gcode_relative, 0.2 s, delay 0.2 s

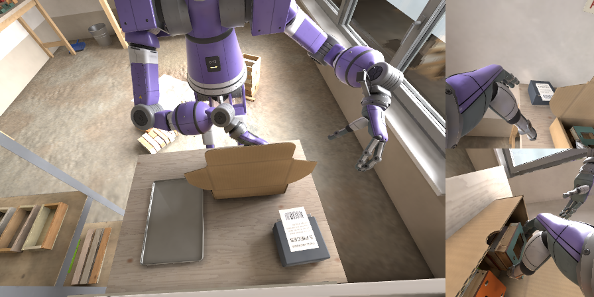R 397 128 71, 67 0 -74, 0 100 0, 71, tips 15 5 124, 24 90 125, 7 90 125, -10 43 56. L 435 364 191, 24 -66 -71, -96 -26 -9, 96, tips 15 12 123, 21 -106 124, 4 -106 125, -13 -107 122. Base. Camera 743 50 690, -58 -6 -81, 4 99 -10

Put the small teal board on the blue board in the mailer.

T1 G91 G1 X0.0 Y0.0 Z0.0 A0.0 B0.0 C0.0 S80.1
T1 M100 (thumb) 0.0 -3.3 0.0
T1 M100 (index) 0.0 2.5 0.0
T1 M100 (middle) -0.1 2.6 0.0
T1 M100 (ring) 0.0 -0.2 4.3
